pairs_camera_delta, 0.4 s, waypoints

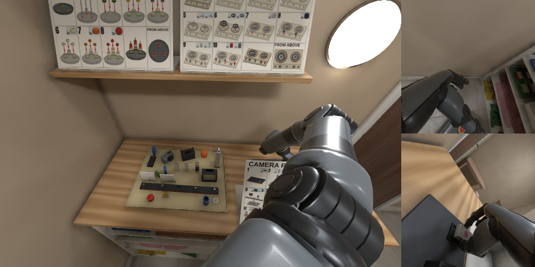R 473 211 805, 0 94 34, 98 8 -21, 13, tips 17 26 124, 25 67 125, 6 45 63, -14 43 56. L -358 777 525, 41 -1 91, 81 -46 -37, 96, tips 17 13 122, 29 -106 123, 6 -107 125, -18 -107 121. Base. Head -40 42. Camera 1618, 0 -74 -67

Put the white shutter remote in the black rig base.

R: position x=+0 y=+3 z=+6 rotation rx=+0.5 ry=-1.2 rz=+0.1 grip=-13 thumb thumb_x=+2 thumb_y=+10 thumb_z=-2 index index_x=-1 index_y=-10 index_z=-2 middle middle_x=+0 middle_y=+0 middle_z=+0 ring ring_x=+0 ring_y=+0 ring_z=+0 | L: position x=+0 y=+0 z=+0 rotation rx=-0.1 ry=+0.2 rz=+0.1 | base forward=+0 left=+0 turn_left=+0.0
